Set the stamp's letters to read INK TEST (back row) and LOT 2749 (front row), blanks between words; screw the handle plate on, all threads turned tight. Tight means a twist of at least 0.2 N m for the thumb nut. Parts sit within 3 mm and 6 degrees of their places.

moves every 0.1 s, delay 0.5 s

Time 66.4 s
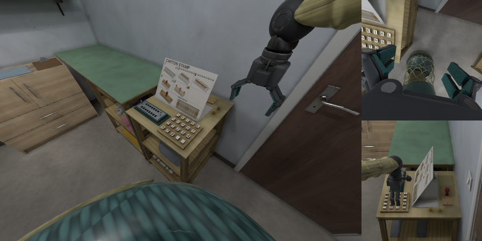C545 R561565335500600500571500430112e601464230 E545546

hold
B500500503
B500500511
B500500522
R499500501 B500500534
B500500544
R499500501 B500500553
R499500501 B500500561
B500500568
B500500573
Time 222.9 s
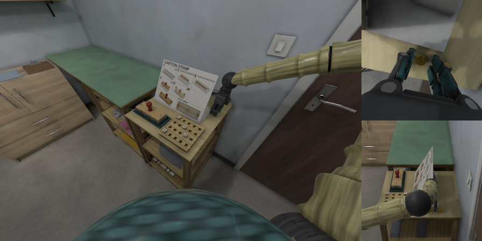C545 R557632402488599510564500577040e636516321 E495546

hold
hold
R500499500
R500497500501500500490
R500491500
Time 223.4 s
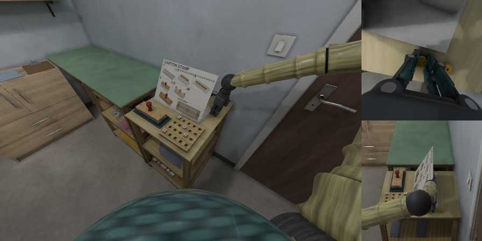C545 R557633402488599510564500577021e636516322 E495546

R501484498500500500500
R508474492
R513468484500498500500e520494473
R503469472500488500500e522498473
R488478461499477500500e517501479
R474487458499469499500e509501489
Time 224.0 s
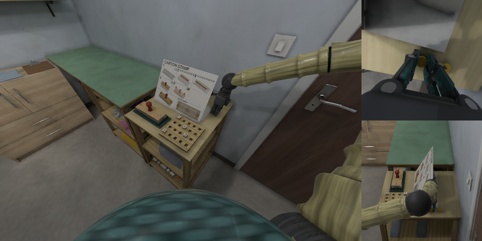C545 R557631402488599511564500577021e636515321 E495546

R466493458499465499500e503502499
R460495464499462500500e494502510
R457497471499460500500e487502518
R455498481499459500500e479502527
R454499490499459500500e473502533
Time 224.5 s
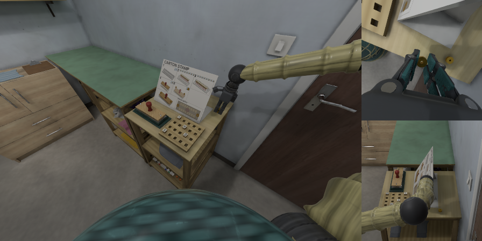C545 R557617388486599508544499590021e645513309 E495546

R453500499499459501500e467504537
R452500504499459501500e463506538
R452500507500458501500e461507537
R453500509500459501500e458508536
R453500509500459500500e456510535
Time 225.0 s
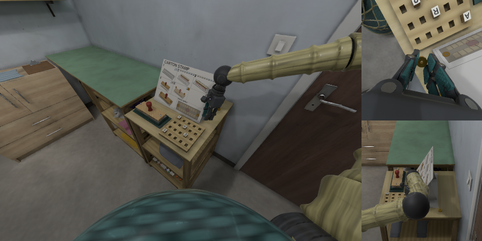C545 R535615373486599497473499596021e640513315 E495546

R453501509500460500500e455510533
R454501509500460500500e454510530
R454500509500459501500e454511527
R454500509501459501500e453512524
R454500509501460500500e453511521
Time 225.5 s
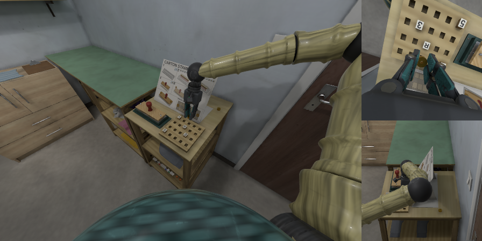C545 R510614376492599486413500550021e619516336 E495546

R457500509500463500500e455511518
R463500508500467500500e461510514
R475503505501477501500
R486507502501487501500
R495505501
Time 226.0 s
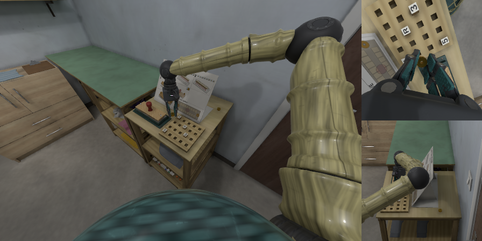C545 R485615382504599485403500475021e594521352 E495546

R498502500500499500500
R500499500
hold
hold
hold
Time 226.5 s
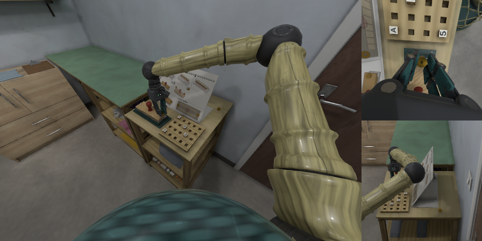C545 R471616385510599488424500436021e576526359 E495546

hold
R497501503
R494502507
R494503507
R496502504
R499501501
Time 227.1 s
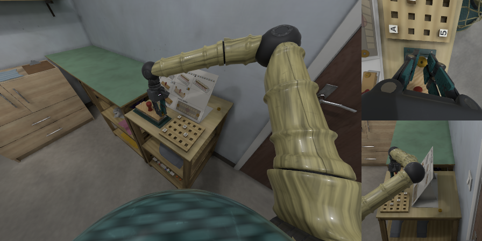C545 R471616385510599488424500435021e575526359 E495546

hold
hold
hold
R499500500
R499501501
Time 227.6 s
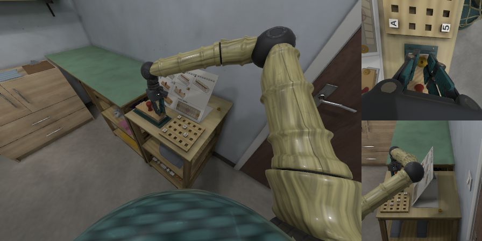C545 R468617388510599488424500436021e573527360 E495546

R500503500
R500504500
R500504500
R500504500
R500504500
R500504500
hold
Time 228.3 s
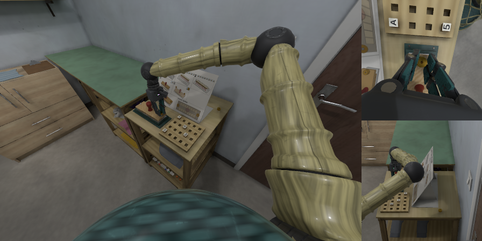C545 R469618388510599488424500436021e573528360 E495546

R500500500
hold
hold
hold
hold
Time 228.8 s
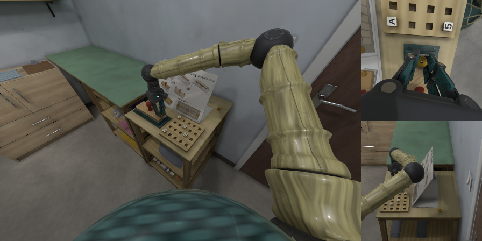C545 R468620388510599488424500436021e572529360 E495546

hold
R500500500500500500514
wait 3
R500500499504498503500
R500502498510494509500
R501502497510494510500
R501501498505497505500
hold
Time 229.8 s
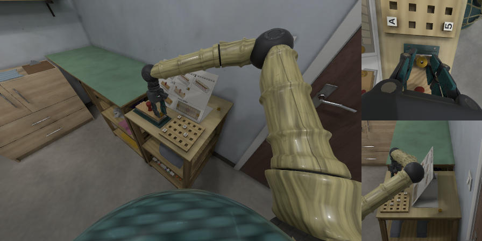C545 R469620388510599488424500436035e572529360 E495546

hold
hold
hold
hold
R500500500
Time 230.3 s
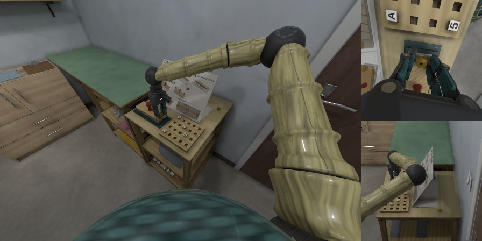C545 R469621387500600500428500431035e579527358 E495546

R501499500500500500479
hold
hold
R500500499
R500500499500501500500
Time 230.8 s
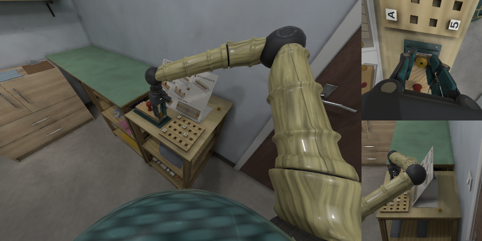C545 R469621387500600500428500431035e579527358 E495546

R500501499500508500500
R500501499500518500490e499496499
R500501499500532500500
R500501499500545500500e494486495
R500501499500551500500
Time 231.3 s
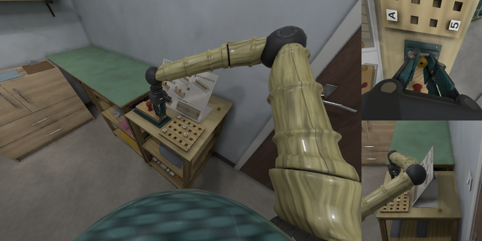C545 R469621387500600500428500431021e579527358 E495546

R500501500500552500500e491483494
R500501500500553500500
R500501500500554500500e489480492
R500501500500555500500
R500500500500555500500e486478490
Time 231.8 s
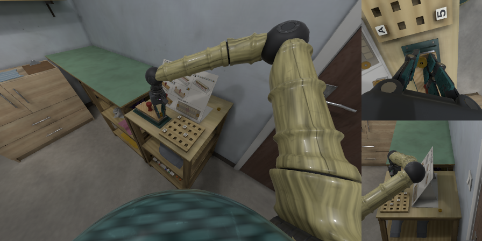C545 R469621387500600500405500470021e578523357 E495546

R500500499500554499500
R500500499500554499500e482477488
R500500499500555500500
R501500500500554500500e479477486
R501500500500554499500
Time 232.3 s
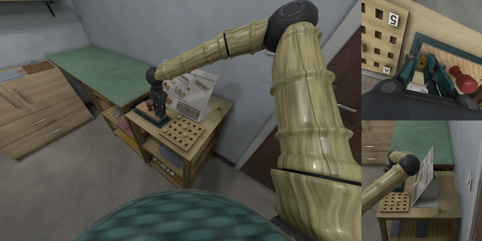C545 R469621387499600500424500565021e572512353 E495546

R500500499500554499500e474476484
R500500499500554499500
R500500499500554500500
R500500499500555500500e468479480
R500500499500555500500
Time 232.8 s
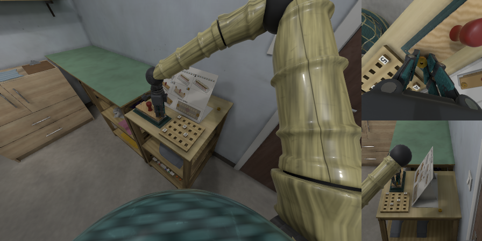C545 R469621387499600500516500599020e562500346 E495546

R500499499500554500500
R500499500500554500500e464484479
R500499500500555500500
R500499500500554500500
R500499499500554500500e464492478
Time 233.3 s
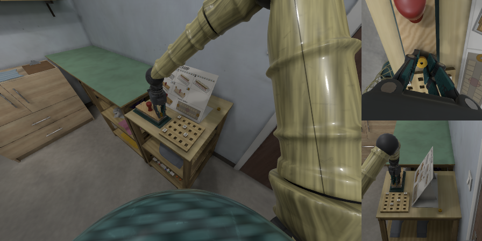C545 R469621387499600500593500537020e547487337 E495546

R500499499500554500500
R500499500500551500500
R500499500500548500500e478498487
R500499500500537500500e495499497
R500499500500518500500
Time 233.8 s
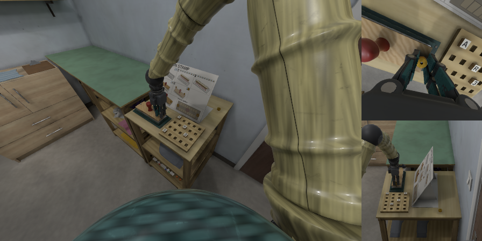C545 R469622387500600500580501440020e527479324 E495546

hold
R499499499500500500500
hold
hold
R500499500500500500514
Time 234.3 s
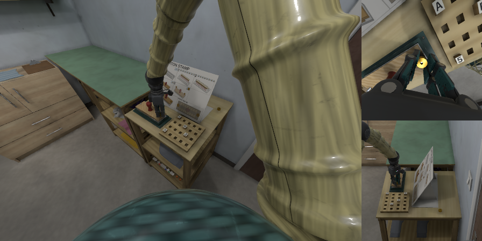C545 R469622387500600500502500400020e514477317 E495546

hold
hold
hold
R500500500500497500500
R500500499500480500500
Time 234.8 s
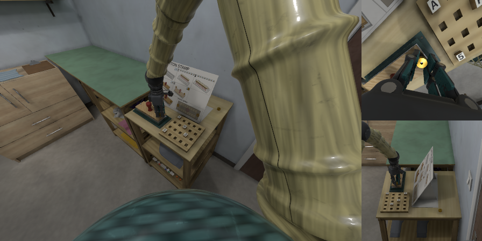C545 R469622387500600500498500400020e513477317 E495546

R500500499500461500500e530503517
R501500500500451500500
R501500501500448500500
R499500500500448500500e536510523
R499500500500449499500
